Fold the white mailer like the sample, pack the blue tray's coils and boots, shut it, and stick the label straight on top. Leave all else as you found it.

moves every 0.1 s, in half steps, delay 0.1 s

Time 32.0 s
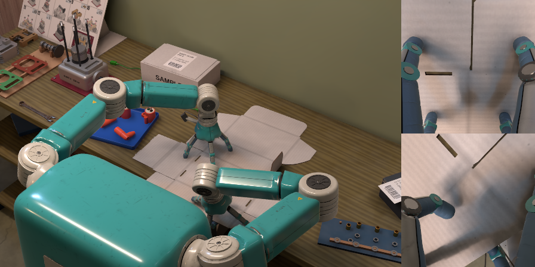C540 R509823543519594528447533422047t500471611i595500610m500532612r405500610e565764500 L499823608499600501479499598126t500573623i572500623m500427623r427500623e429759596

R520460532484500510500
R524452537488500509500m500493498
R527450543493500506500m500490497
R531456548m500489496
R534466551m500488495 Lt500495502
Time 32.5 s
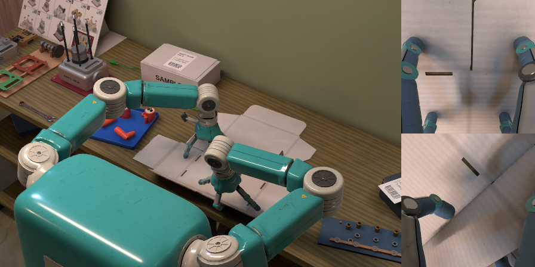C540 R515812552513597519446523419049t500471611i595500610m500534613r405500610e566757499 L499823608499600501478499598126t500573623i572500623m500428623r427500623e429759596

R536480555m500487495
R539492556
R539504556500500500500m500489495
R536516555
R530526546m500491496 Lt500494503i486500505
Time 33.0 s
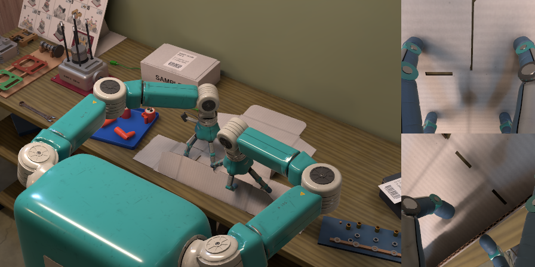C540 R524811566512597519446522419042t500471611i595500610m500526609r405500610e565757501 L499823608499600501478499598126t500573623i572500623m500428623r427500623e429759596

R526530537m500494498 Lm500505502
R519530528500500500500
R514532523498500500500m500496502
R513532519m500497505 L497530497i487500504
R511532518m500498508 Lt500494502
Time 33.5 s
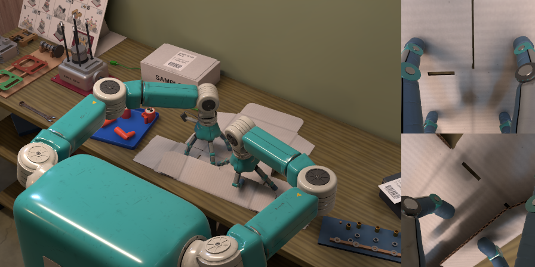C540 R528816571511598517446521418040t500471611i595500610m500525603r405500610e563761503 L498823608499600501478499598126t500573623i571500624m500429624r428500623e429759596

R510530516m500499510 Li488500503m500503501
Rm500501511 Li489500503m500502501
R508526515m500502513
R508526515500504498500m500503514 Li490500503m500501501
Rm500505516 Lt500495502
Rm500506516 Li491500503
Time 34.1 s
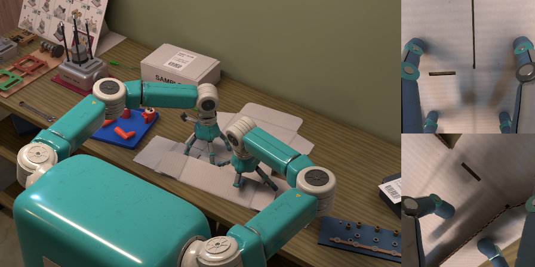C540 R528816571511598517446520418040t500471611i595500610m500525602r405500610e563761503 L498823608499600501478499598126t500573623i571500624m500429624r428500623e429759596

Rt500497503m500514520 Lm500500499
R507524511500500498500t500491509m500520524 Li492500503
R506522507t500481511m500531522 Lt500495502m500499500
R504512507498502500500t500495504m500509511 L504504507498500500500t500495501i493500503m500499500
Rt500508492m500511506 Lm500499500
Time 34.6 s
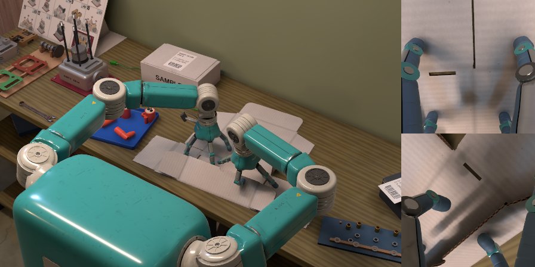C540 R528813571510598517446520418053t500458621i595500610m500525615r405500610e563759503 L498823608498600501479499598126t500573623i570500624m500429624r427500623e430759595

Rm500512502 Lt500497501m500499500r503500502
R500522502m500511503 L498506500i498500500
Rm500512504 Lt500499500i499500500r501500501
Lt500499500
R497512497501500498500t500497504m500522510 Lt500500499i500500499r500500499
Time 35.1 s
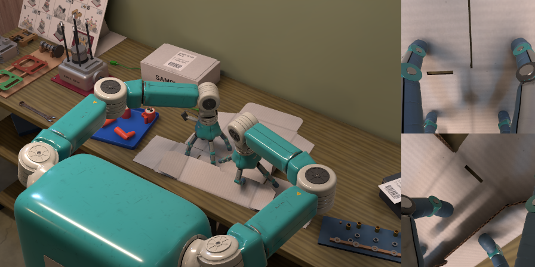C540 R529814572510598516446519418045t500469611i595500610m500528611r405500610e563760503 L499822609498600501479499598126t500571624i568500625m500427624r429500624e429759596

R499512494501498498500t500488510m500534513 L500508502t500501500i501500500
R494506485500494500500t500479510m500543510 L498510500t500501500i502500499r499500499
R491502473498492500500t500475507m500550502 L498512500t500501500
R488482468498494500500t500476502m500532492 L498516500i502500499r498500500
R482464459494496501500m500513495 L498520500i503500499m500500499
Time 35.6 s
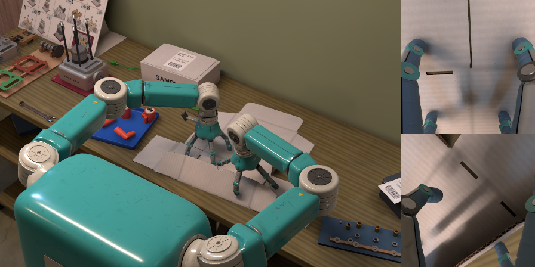C540 R527813568509598516449518416117t500445623i595500610m500575621r405500610e565759501 L499823609499600501479499598126t500572623i570500624m500427624r429500624e429759596

R486456454491502504500m500493503 L498522500
R498456451489512507500m500486505 L496526501i503500499r498500499
R515460453490524509500m500487505 L496528501i503500499r497500499
R536468454490538509500m500492502 L496530501t500499500i503500499
R552476454491548506500 Li503500499r496500498
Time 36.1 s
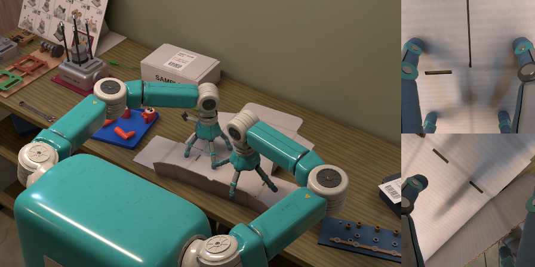C540 R527802555505600508439509421123t500433623i595500610m500569623r405500610e570753493 L499823609499600501478499598126t500572623i571500623m500427623r429500624e429759595

R567486454495558505500 Li504500499
R571494453495560503500e533490436 Lt500499501m500501501r496500498
R566502450494554501500e528488439 Lt500498501
R554506453495542497500 Lr496500499
R542512454495532495500
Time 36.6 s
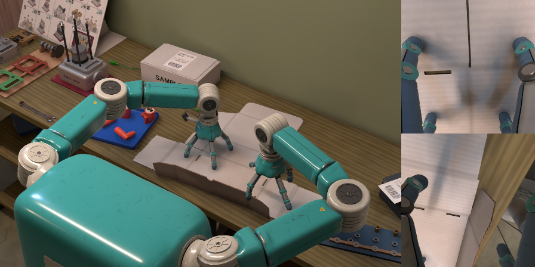C540 R544800541504600501408504461120t500433623i595500610m500567623r405500610e578751477 L499823609499600502478498598126t500572623i573500623m500426623r427500623e430759595

R528514462494520493500 Lt500497501
R514514474494510493500 Lm500502501
R504510484497502495500 Lt500497502r498500499
R502506493497500497500
Lt500496502m500503501
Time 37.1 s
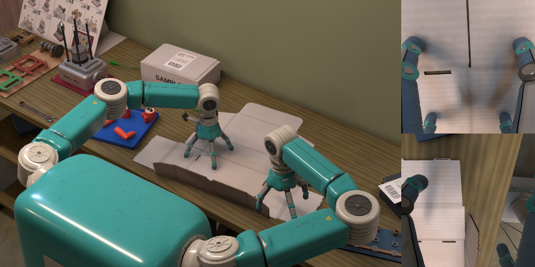C540 R549803533509600497404508473120t500433623i595500610m500567623r405500610e580751472 L499823609499600502478498598126t500572623i573500623m500426623r427500623e430759595

hold
Lr499500499
R499508502 Lt500497501m500503502
R499524502 L494532500r499500500
R499544504498502500500 Li501500499m500504502
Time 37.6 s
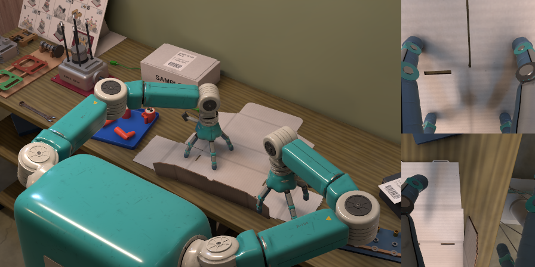C540 R549805533509599496404508473120t500433623i595500610m500567623r405500610e580752472 L499823609499600502478498598126t500572624i573500623m500426623r426500622e430759595

R505560511499502502500 L494536500
R513556528 Li501500500
R523538544501502504500 Lt500497501r501500500
R529522557501502506500 Lm500505502
R530512563504500507500 Lt500498501
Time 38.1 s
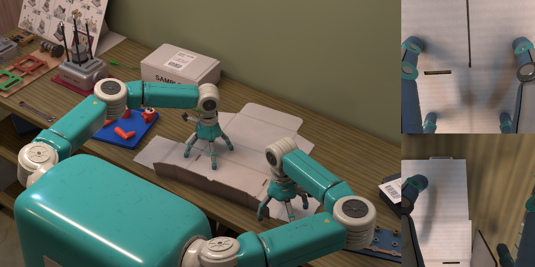C540 R553817539507600495403505475120t500433623i595500610m500567623r405500610e579760477 L499823609499600502478498598126t500572623i573500623m500426623r426500623e430759595

R522506563506500509500
R510504557506500509500
R490502552
R467500548502500501500 Lm500505502r501500501
R446500547e473498550 Lm500506502
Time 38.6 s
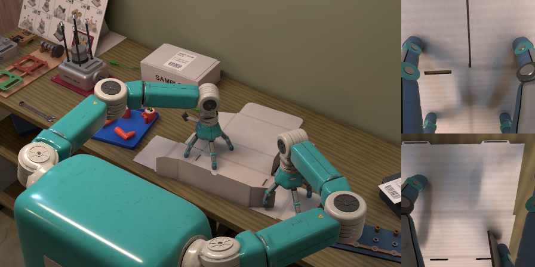C540 R556819552500600499403500474120t500433623i595500610m500566623r405500610e576763484 L499823609499600501478498598126t500572623i573500623m500426623r426500622e430760595

R444500539m500501500 Lr502500501
R446500532
R451500525 Li500500499
R455500519
R458500515m500503499
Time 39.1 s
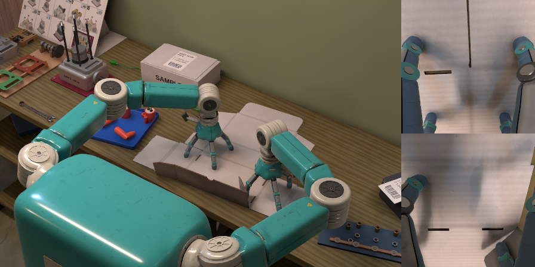C540 R540819562500600500403500474118t500433623i595500610m500564624r405500610e568763496 L499823609499600502478498598126t500573623i573500623m500426623r426500623e430759595

R465500509m500504499 Lm500507502r503500501
R475500506
R484500504m500504499 L494536501i500500501m500507503
Rm500504499 Li499500501
hold
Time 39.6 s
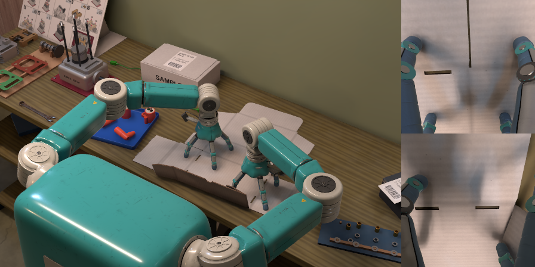C540 R533819563500600500403500475120t500433623i595500610m500566623r405500610e566763499 L499823609499600502478498598126t500573623i573500623m500426622r427500623e430759595

Lt500498501i499500501
Lt500498500m500508503
R505500503t500508501m500493500 Lr503500502
R511500501t500513500m500488500
R524500498t500511500m500488500 Lt500498501r504500502
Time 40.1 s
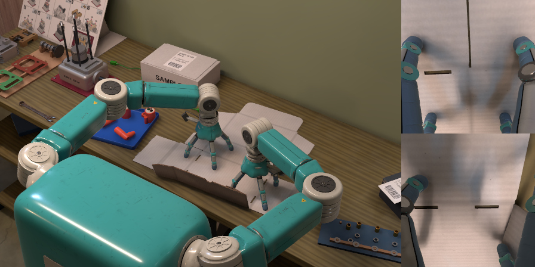C540 R533819563500600500403500475113t500438623i595500610m500564623r405500610e567763499 L499823609499600501478498598126t500573623i573500623m500426623r426500623e430760595

R539500492t500507500m500489500
R552498485t500504500m500488500 Li498500501
R564492476t500503500m500488500 Lt500497502m500508504r505500502
R573480471t500505500m500488496
R573462471t500507500m500488492e528472454
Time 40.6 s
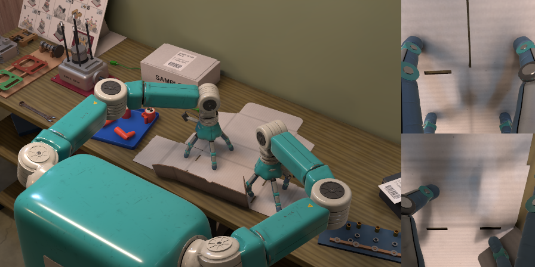C540 R546817558500600500403500475083t500449623i595500610m500545623r405500610e573762490 L499823609499600501478498598126t500573623i573500623m500427623r427500623e430759595

R566446475t500509500m500487489 Lm500509503r505500501
R555432482498502500500t500508497m500490491
R545430491498506500500t500509494m500496495
R534440496500512500500t500510491m500498498 Li497500501
R524460498500520500500t500511492
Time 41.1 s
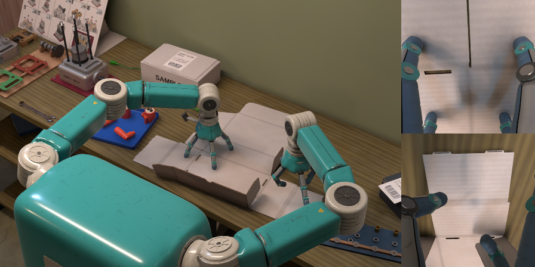C540 R561802553500600500403500478054t500462619i595500610m500530611r405500610e577753482 L499823609499600501478498598126t500573623i573500623m500427623r427500623e430760595

R517482502498528500500t500509498i500500499m500491497r500500499 Lm500509503
R511496503498532500500t500495503i501500499m500499500r499500499
R509504502500530500500t500497501m500501501 Lm500509502r505500502
R507506502500524500500t500501496
R505506503500516500500t500507495i502500498m500494497r498500498
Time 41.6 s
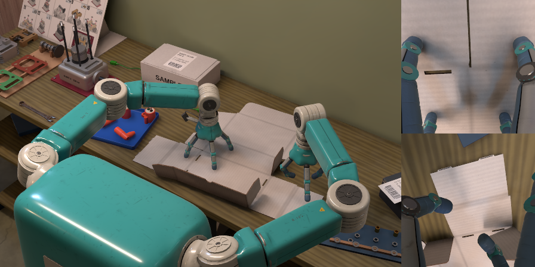C540 R565798552500600500400500503047t500467616i594500611m500527611r406500611e577752481 L499823609499600502478498598126t500573623i573500623m500427623r427500623e430760595

R501504504500510500500t500513493i499500501m500483490r501500501
Rt500500499i502500498m500501500r498500498 Lt500497501r505500503
Rt500497500i503500497m500508503r497500497 Lm500510504
Rm500511505
Ri503500497 Li496500501
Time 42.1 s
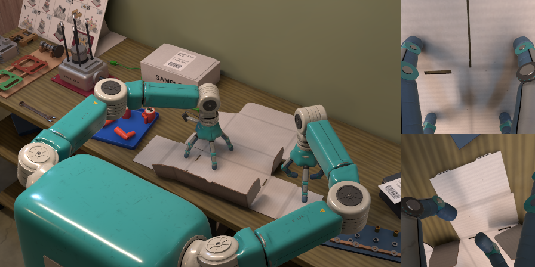C540 R565799552500600500400500509040t500472611i594500611m500525610r406500611e577753481 L499823609499600502478498598126t500573623i573500623m500427622r427500623e430759595

R504502501498502500500i502500498 Lm500510504
R509508496500506502500
R518514489501514504500 Li496500502
R528522481501522506500i502500498e513502468
R533532477501526506500e514510466
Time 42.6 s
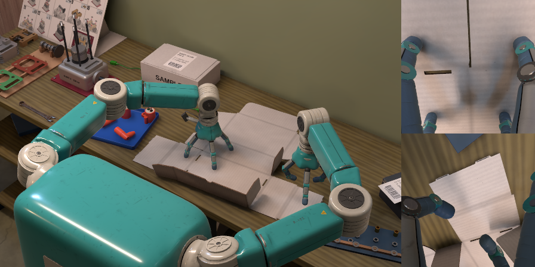C540 R568801550498600501401498517044t500471611i593500611m500529611r406500611e579753477 L499823609499600501478498598126t500573623i573500622m500427623r427500624e429759595

R534546479501528506500i502500498e514522464 Lm500510504
R528554487501524506500i502500498e510530475 Li495500502r506500501
R522550497501518506500i504500496e506526482
R511546503501512504500e501520498
R504534507
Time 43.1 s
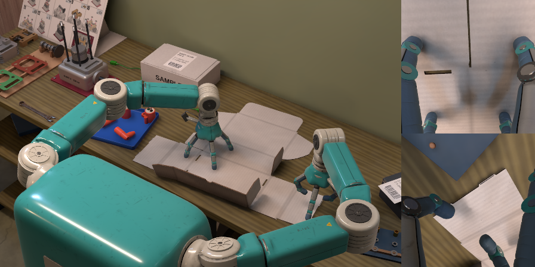C540 R575813546493600504407492537044t500471611i592500612m500529611r406500611e581759472 L499823609499600501478499598126t500573623i573500623m500427623r427500623e430759595

R500522508 Lr505500502
hold
hold
hold
R499508504 Li495500503
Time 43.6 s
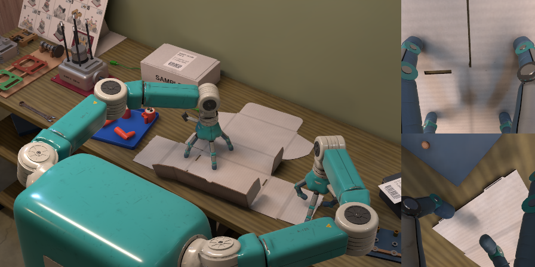C540 R575817547493600504408492538044t500471611i592500612m500529611r406500611e581761472 L499823609499600501478499598126t500573623i573500623m500427623r428500623e430759595

R498518507 Lm500510503
R496528509
R496532509500498500500
R496528507
R497520505 Lm500510503
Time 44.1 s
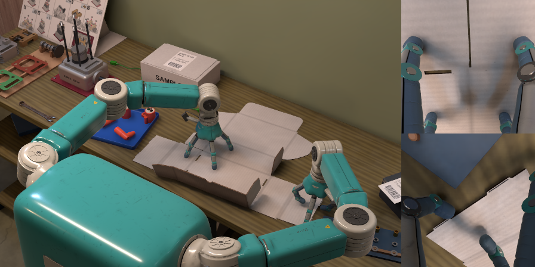C540 R574824548493600504408491537044t500471611i592500612m500529611r406500611e580764474 L499823609499600501478498598126t500573623i573500624m500427623r428500623e430759595

R495512505 Li494500501
R492508508
R488504509
R486504510t500500501 Lr504500502
R488504509
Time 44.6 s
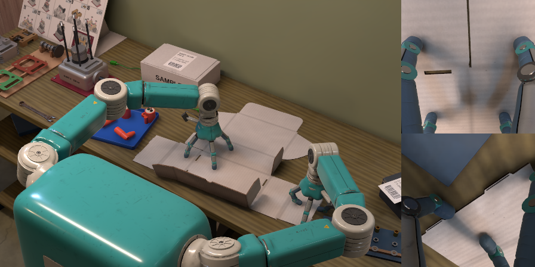C540 R571825549493600504408492537045t500471610i592500612m500529611r406500611e580765475 L499823609499600501478498598126t500573623i573500622m500427623r427500623e430759595

R490504509i502500498 Lr504500503
hold
Ri504500496 Lm500510504
Rt500504500 Li493500503
Rt500505500 Lr505500501
hold
R494504508501498506500t500506500 Li493500503
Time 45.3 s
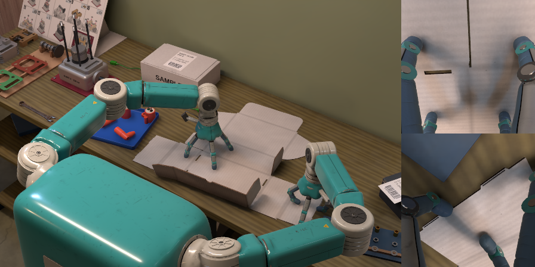C540 R571825549494600504408493538047t500469611i592500612m500529611r406500611e579765476 L499823609499600501478499598126t500573623i573500623m500427623r427500624e430759595

R494500508505498511500
R494498508509500518500t500507500 Li493500503
R492494508512500522500
R492492508512498522500t500508498
R492488508511498520500t500509497
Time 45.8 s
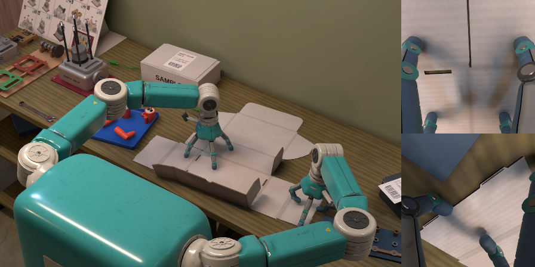C540 R571823549482598510409480537048t500467614i592500612m500529611r406500611e581767472 L499823609499600501478499598126t500573623i573500623m500427623r427500623e430759595

R490482509511498518500t500510496
R488476509507498513500t500511495 Lt500496501m500510503
R484472512t500512495 Li492500503
R481468515498498499500t500513494 Lt500496502
R474466519493498489500 Lt500495502
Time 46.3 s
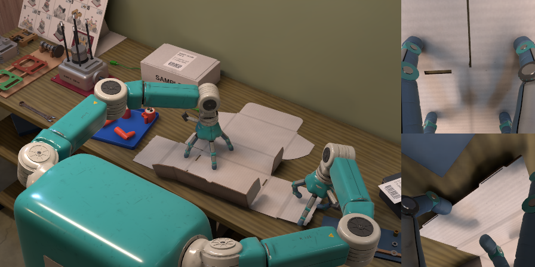C540 R570818549474595515412470536048t500467613i592500612m500529611r406500611e581765470 L499823609499600501478499598126t500573623i573500623m500427623r427500623e429759595

R470468520489498482500t500512494
R465474523486498477500t500510496i502500498e485468547 Lt500495502
R461480524483498473500e480466552
R461488524483498471500t500507499 Lt500494502
R466494521483498473500t500504501i502500498r497500497
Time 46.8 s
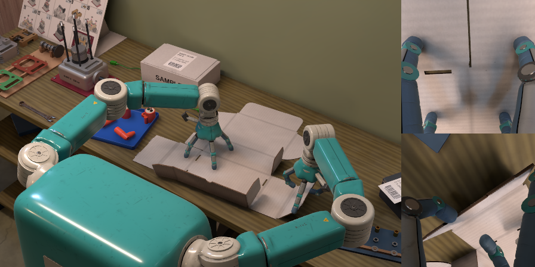C540 R564810553495600503408494538038t500477607i591500613m500529611r406500611e577757482 L499823609499600501478499598126t500573623i573500623m500427623r427500623e430760595

R484494510487498481500t500502502i504500497
R506490499493498489500t500500503
R528488487501500504500t500499503i505500496 Lt500493503
R542488479508500516500t500498502i504500496
R540502480515500525500t500498501 Lm500509504
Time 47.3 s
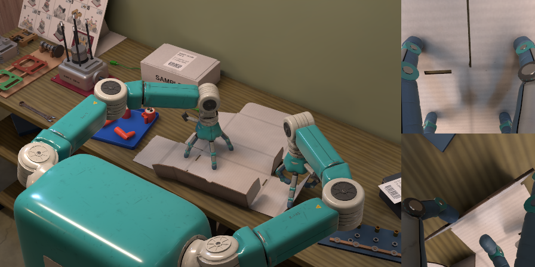C540 R565807552504600498407504538039t500476610i595500610m500529611r406500611e577755481 L499823609499600501478499598126t500573623i573500623m500427623r427500623e430759595

R531516484516502529500t500497501i501500499 Li491500503
R521532484513508528500t500496500
R511542487513512526500t500497500
R498542492510512522500t500498500
R489536497507510519500
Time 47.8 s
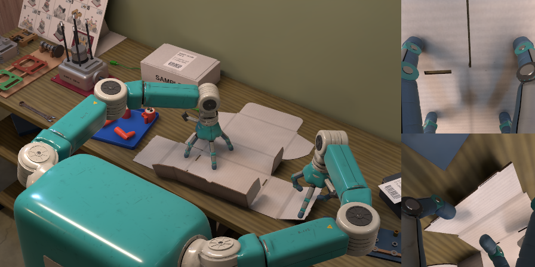C540 R571814547480597511412477542043t500472611i596500608m500529611r406500611e582763469 L499823609499600501478499598126t500573623i573500623m500427624r427500623e430759595

R486520503505506511500
R489506507501502506500 Lm500509502
R493500506
R497500505500500502500 Lt500494502
hold
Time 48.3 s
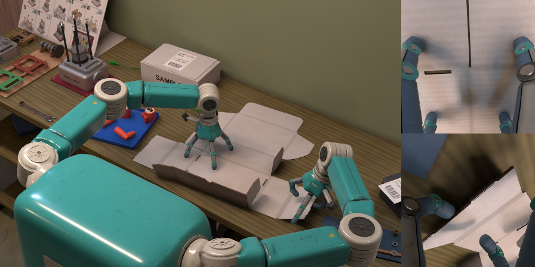C540 R568817548473595515416469544044t500471611i596500609m500529611r406500611e582765468 L499823609499600502478498598126t500573623i573500623m500427623r427500623e430759595

hold
Rt500506500m500496500
hold
R501498504498500499500t500506500m500495500
Rt500504500m500495501
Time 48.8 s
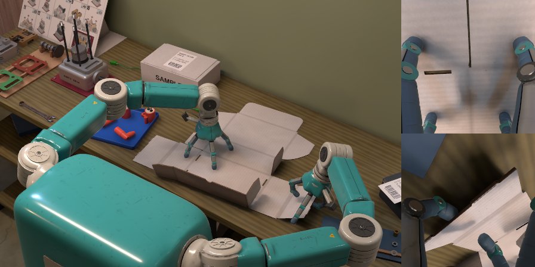C540 R568817548473595515416469544035t500477611i596500609m500525611r406500611e582765468 L499823609499600502478498598126t500573623i573500623m500427623r427500623e430759595

R499496504t500503500m500495501 Lm500510503
Rt500503500m500495500 Lm500510504
R499496504500500498500t500503500m500494500
R499496504t500504499m500494499
Rt500502500m500495500
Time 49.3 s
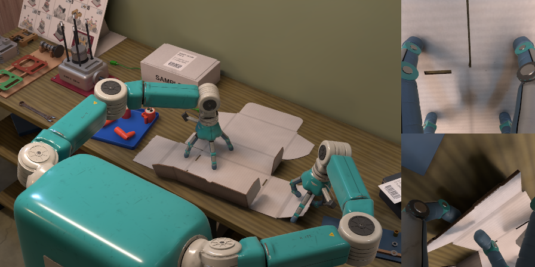C540 R567816548474595515416470545024t500481612i596500609m500518612r406500611e582764468 L499823609499600501478498598126t500573623i573500623m500427623r427500623e430759595

R499498502t500498500m500495500
R499496504498500499500m500495500
R499496504m500495500
R499498504m500495499
R499496504m500495499
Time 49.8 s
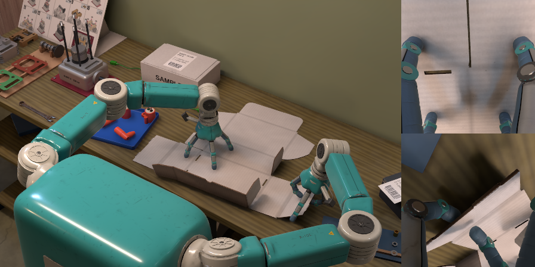C540 R567815548475596514415471545018t500479612i596500609m500510611r406500611e582764469 L499823609499600501478498598126t500573623i573500623m500427623r427500623e430759595

R497492505500500498500m500495500
R493486506497500495500m500495500
R488472511494500491500m500495500e495474520
R479460516493500487500t500505498m500498498r498500498
R472454519492500485500t500508496i496500503m500494494r500500499 Li491500504
